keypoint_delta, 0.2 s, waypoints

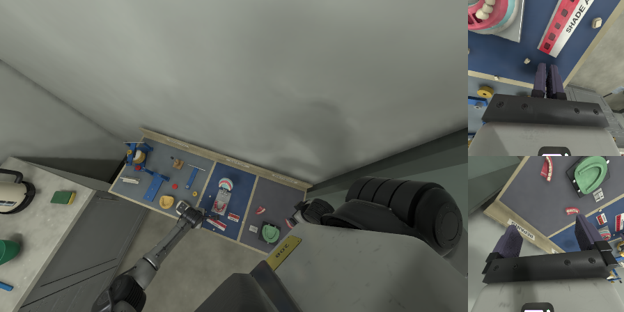R 289 739 6, 0 100 0, -76 0 -65, 94. L -180 935 -13, 7 100 -1, -19 0 -98, 6. Base. Camera 961, 0 94 35, 100 0 0

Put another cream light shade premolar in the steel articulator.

R500500500 L527484490505500508495500497 B500500500
